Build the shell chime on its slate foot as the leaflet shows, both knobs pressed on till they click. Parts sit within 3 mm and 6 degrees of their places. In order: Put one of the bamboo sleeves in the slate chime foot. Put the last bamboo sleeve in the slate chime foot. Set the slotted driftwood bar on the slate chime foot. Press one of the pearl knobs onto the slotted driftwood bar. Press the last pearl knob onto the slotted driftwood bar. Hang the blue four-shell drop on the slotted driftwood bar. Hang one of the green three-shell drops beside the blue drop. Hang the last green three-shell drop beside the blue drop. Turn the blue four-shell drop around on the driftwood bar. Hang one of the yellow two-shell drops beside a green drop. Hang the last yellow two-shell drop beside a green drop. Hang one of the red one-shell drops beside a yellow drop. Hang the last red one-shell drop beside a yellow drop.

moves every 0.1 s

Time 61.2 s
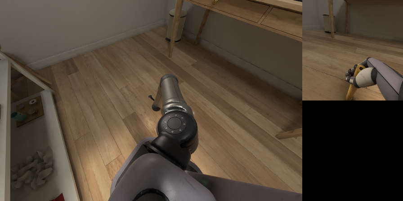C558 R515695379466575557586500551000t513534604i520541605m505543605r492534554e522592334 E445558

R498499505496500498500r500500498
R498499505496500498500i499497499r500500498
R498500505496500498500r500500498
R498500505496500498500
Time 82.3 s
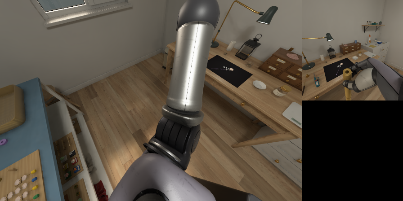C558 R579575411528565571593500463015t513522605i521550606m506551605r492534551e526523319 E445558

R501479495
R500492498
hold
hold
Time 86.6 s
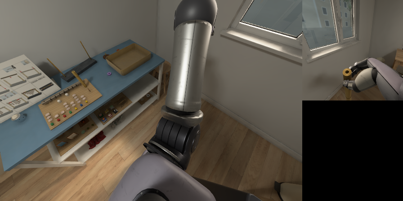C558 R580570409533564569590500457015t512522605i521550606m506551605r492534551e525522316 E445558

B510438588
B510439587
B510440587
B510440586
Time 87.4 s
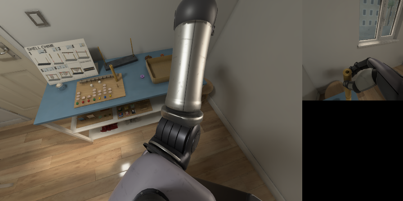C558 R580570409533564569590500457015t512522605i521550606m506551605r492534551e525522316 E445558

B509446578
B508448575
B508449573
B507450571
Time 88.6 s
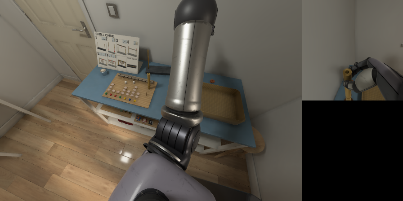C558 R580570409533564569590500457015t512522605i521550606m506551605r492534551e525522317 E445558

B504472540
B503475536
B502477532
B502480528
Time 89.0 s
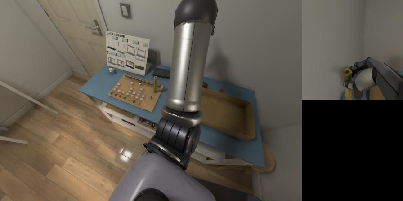C558 R580569409533564569590500457015t512522605i521550606m506551605r492534551e525522318 E445558

B502483523
B502487519
B501490515
B500493511
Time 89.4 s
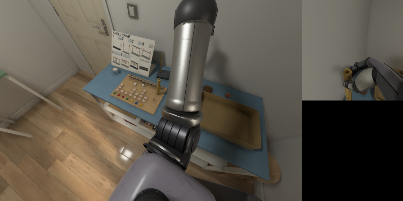C558 R580570409533564569590500457015t512522605i521550606m506551605r492534551e525522318 E445558

Rt503507499i498494498 B500495506
hold
hold
hold
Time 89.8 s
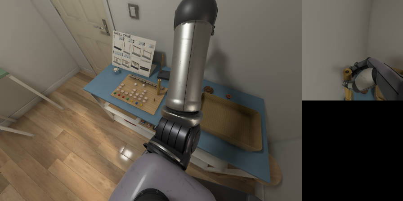C558 R580570409533564569590500457015t513522605i521550606m506551605r492534551e524522319 E445558

R508505489500501500500
R518512481500503500500
R525517474500504500500e500497497
R526517473500504500500e494499500
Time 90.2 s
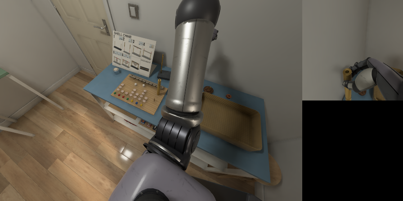C558 R585574404535564568589500455016t513522605i521550606m506551605r492534551e525521318 E445558

R519512479500503500500e493500501
hold
hold
R500500498500501500500
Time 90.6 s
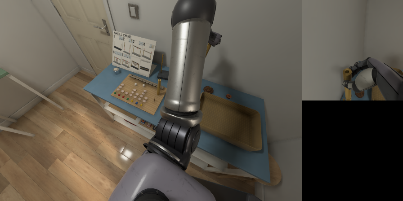C558 R589576400536564568588500453015t513522605i521550606m506551605r492534551e523521318 E445558

hold
R499499499
hold
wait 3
Rt501507498
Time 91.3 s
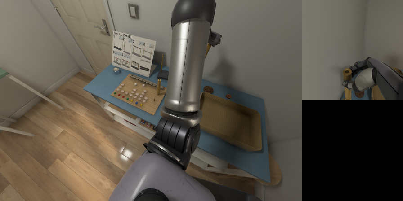C558 R589576400536564567588500452015t513522605i521550606m506551605r492534551e523521318 E445558

hold
hold
R502500504
R504502510
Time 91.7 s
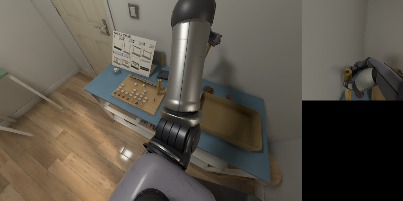C558 R589576400536564567588500452015t512522605i521550606m506551605r492534551e523521318 E445558

R506503514
R507504515
R505502510
hold
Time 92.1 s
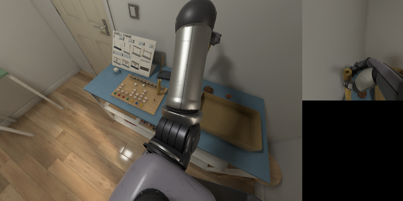C558 R592578405536565567588500452015t512522604i521550606m506551605r492534551e526525321 E445558

R500499500
hold
hold
hold
hold
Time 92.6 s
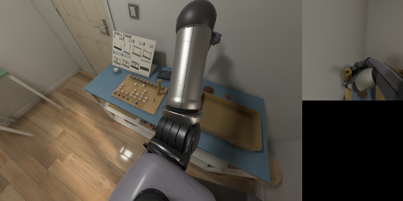C558 R592578406536564567588500452015t512522604i521550606m506551605r492534551e527526322 E445558

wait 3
R498499499
R497499499
hold
R498499499
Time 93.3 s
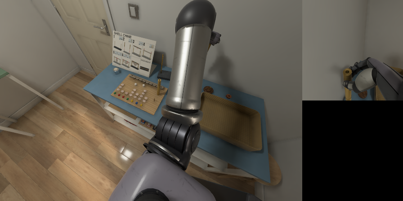C558 R591578406536564567588500452015t512522604i521550606m506551605r492534551e527526322 E445558

R499501499
R499504499
R499506499
R499507499
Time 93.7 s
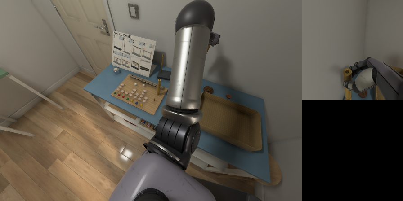C558 R591579406536564567588500452015t512522604i521550606m506551605r492534551e526526322 E445558

hold
hold
hold
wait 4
R502507501499500502500
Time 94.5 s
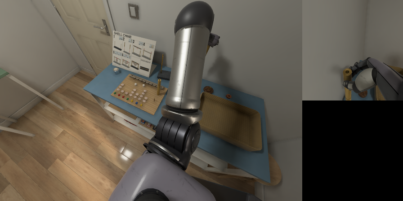C558 R591580406536564567588500452015t512522604i521550606m506551605r492534551e526527322 E445558

R505515503497500504500
R507527504496500505500
R507535503497500505500
R504547502
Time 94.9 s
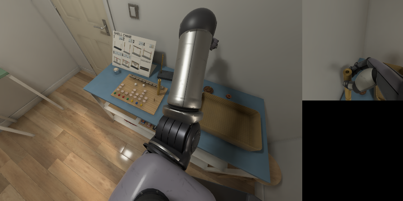C558 R593588407533568565588503452015t512522604i521550606m506551605r492534551e531531325 E445558

R501555500e500530518
R499561499
R499563499
R499563498
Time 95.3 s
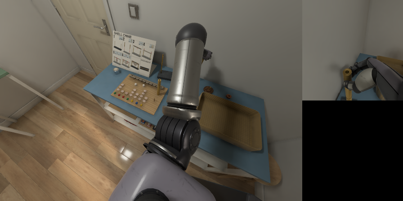C558 R594607407532569565588504452015t512522604i521550606m506551605r492534551e531541330 E445558

R500560498
R500548498
R500532498
R500516499
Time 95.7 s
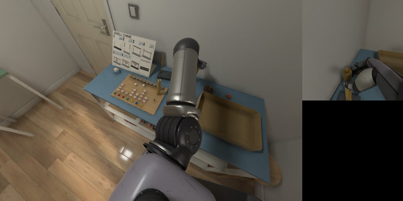C558 R594625407532569565588504452015t512522604i521550606m506551605r492534551e531552334 E445558

R499506498t502507499m500498499
hold
hold
hold
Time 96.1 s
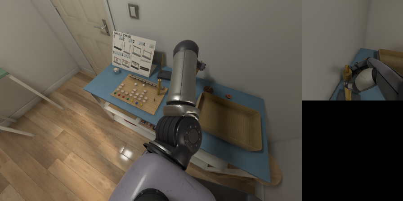C558 R594627407532569565588504452015t513522605i521550606m506550605r492534551e532554335 E445558

hold
R500500499499500500500t501504500i499497500m500499500
Rt499500500i500499500m500500501
Rt500498500i500501500m500502500
R499499500t500497499i500503499m500503499
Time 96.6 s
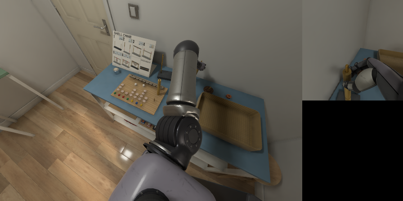C558 R594627407532570564588503452018t513520605i521551607m506551605r492534551e532554334 E445558

Rt500496499i500504499m500505499
Rt500494499i500511499m500508500r500500501
Rt500497500i499509500m500507501r500500502
Rt500501500i499506500m500505501r500500503
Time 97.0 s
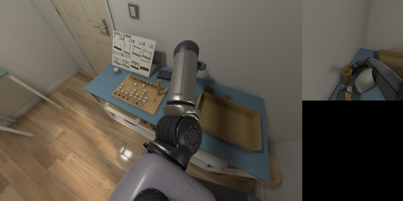C558 R594627407532570564588503452031t512515604i520560606m506559605r492534553e532554334 E445558

hold
Rr500500502
R498496495t500498500i500503499m499504500
R495489489
R492483484i500502500
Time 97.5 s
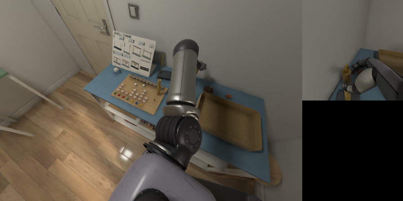C558 R593626406532570564588503452034t513516604i520563605m505563605r492534555e531552334 E445558

R490479481m500501500e479475495
R492481483e482479495
R495487489e489488497
R498494494e497494498
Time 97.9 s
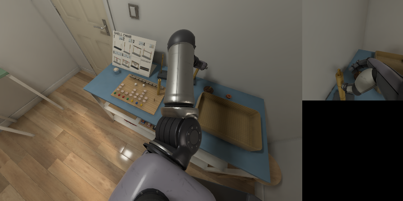C558 R591620401532569564588503452035t512515604i520563605m505564605r492534555e525544333 E445558

hold
hold
hold
R478495489501502499500
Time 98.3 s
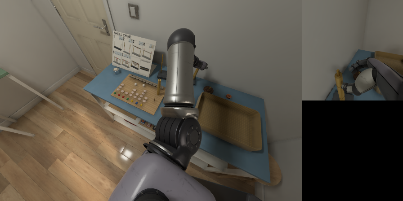C558 R591620401532570564588503452035t512515604i520563605m505564605r492534555e525544332 E445558

R457490480501503499500
R439486473501505498500
R433485470501506498500
R432487469501506499500
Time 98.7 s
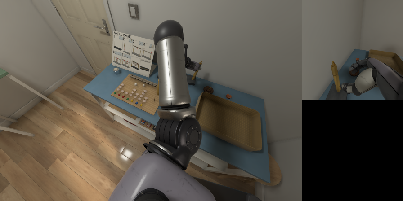C558 R575616394536568564586503448035t512515604i520563605m505564605r492534555e512537329 E445558

R433488470500506499500e457480479
R433489469500506499500
R433490469500506498500
R432492469501506498500
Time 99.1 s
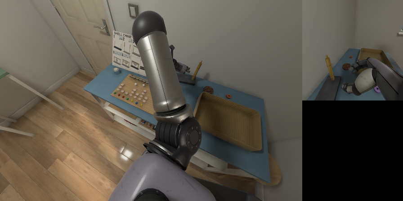C558 R553613384541567562582502443035t512515604i520563605m505564605r492534555e497530322 E445558

R432494469501506499500
R432497469501506499500
R432500469500506499500e470499480
R433506469500506499500
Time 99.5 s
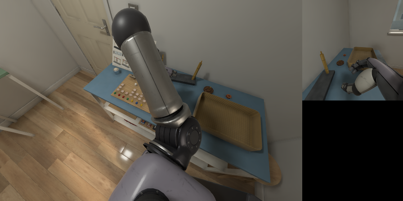C558 R531611374546565560578501438035t512515604i520563605m505564605r492534555e487528315 E445558

R435514470500506498500
R444525474500506499500
R456533480500505499500
R473528488
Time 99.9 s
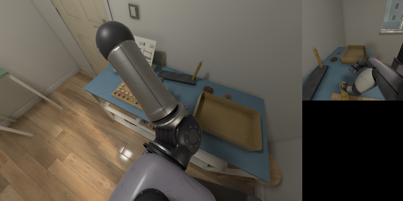C558 R512618366552564557574500433035t512515604i520563605m505564605r492534555e478533312 E445558

R487517493500502500500
hold
hold
hold
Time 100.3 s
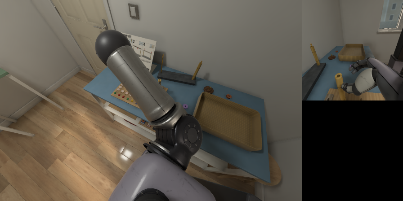C558 R509622364553564556573500432035t512515604i520563605m505564605r492534555e476537313 E445558

R500499499
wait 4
R506506505
R512514511
R514517514
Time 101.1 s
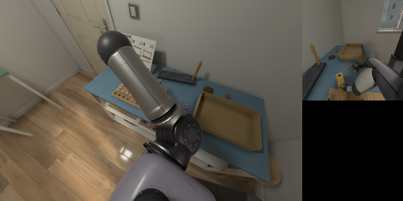C558 R510624366553564556573500432035t512515604i520563605m505564605r492534555e477538315 E445558

R513516513
R510514510
R509512507501500500500
R506508504
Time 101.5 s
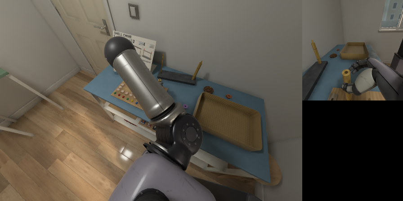C558 R514629370553564556573500431035t512515604i520563605m505564605r492534555e478543318 E445558

hold
hold
Rt500504500i500495500m500496500
R500499499t500505500m500495500
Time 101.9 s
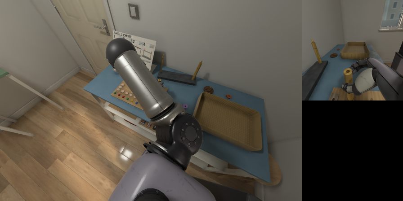C558 R515631371553564556573500431034t513516604i520562606m505563605r492534555e478544319 E445558

Ri500494500m500495500
Rt500504500i500494500m500495500
Rt500503500i500494500m500495500
Rt500503500i500494500m500495500
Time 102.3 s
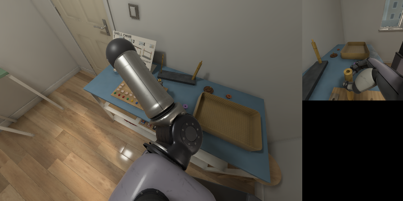C558 R515631371553564556573500431022t513521604i520555606m505556605r492534555e478544319 E445558

Rt500504500i500494500m500495500
Rt500501500m500495500
Rt500499500i500499499m500495500
Rt500502500i500497499m500499500
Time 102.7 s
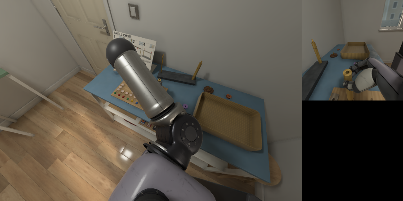C558 R515631371553564556573500431018t513521605i520551606m505551606r492534555e478544319 E445558

Rt501507499i499496499m500499499r500500499
Rm500500499r500500498
Ri499496499m500499499
Rt500506499m500498499r500500498
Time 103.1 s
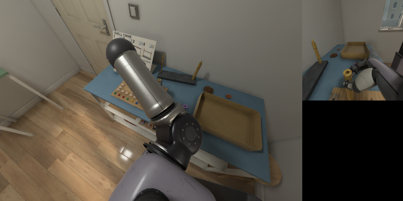C558 R515631371553564556573500431017t513522605i520551606m505552605r492534553e478544319 E445558

Rr500500498
hold
hold
hold
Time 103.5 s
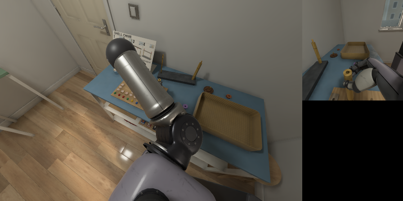C558 R515631371553564556573500431016t513522605i520551606m505552605r492534552e478544319 E445558

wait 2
R500488499e499493496
R500478499e501485493
R500469499e503478490
R500466498e505476490
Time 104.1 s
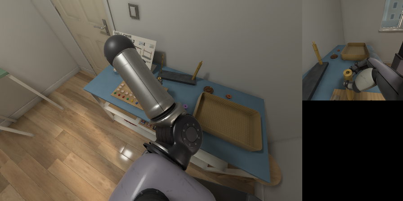C558 R515625371553564556573500432016t512522605i520551606m505552605r492534552e479541317 E445558

R501463499500498500500e506474488
R501460501500496500500e507471485
R503451507500490500500e510465479
R504443513500484500500
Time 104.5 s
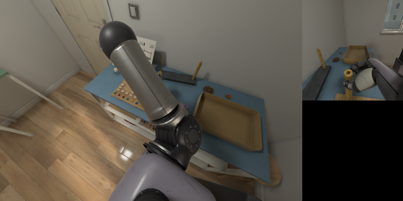C558 R515613372550564558576500435016t512522605i520551606m505552605r492534552e481531312 E445558

R507440521500480500500
R508441528500478500500
R510447537500478499500
R511452545501478499500
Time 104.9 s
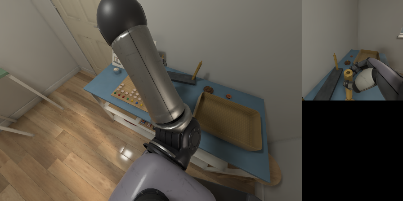C558 R517593381534565568589500455016t512522605i520551606m505552605r492534552e488519306 E445558

R512460551501478499500e524489503
R513465556501478500500e525495510
R514472559501477500500e527500516
R514477561501477500500e529505521
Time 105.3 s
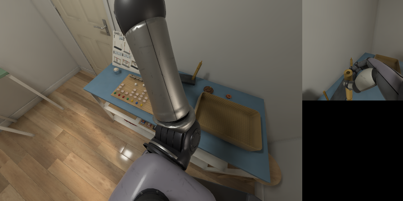C558 R521581400516564575598500479016t512522605i520551606m505552605r492534552e497516308 E445558

R514482559501478500500e530509524
R512486553500481500500e529512524
R509491536501487500500
R504495519
